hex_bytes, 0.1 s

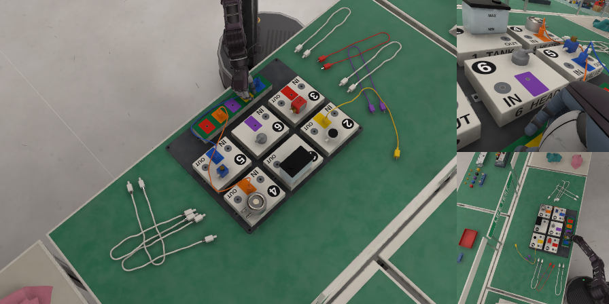R 7 1433 920, 41 90 -13, -30 -1 -95, 7, tips 13 26 104, 13 53 106, 5 37 62, -8 33 56, -18 32 50. Base. Camera 1486, -5 90 44, 100 5 0

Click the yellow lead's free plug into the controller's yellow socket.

7F97F8810800800800EA5800800800800800800800800800800800800800800800800800800
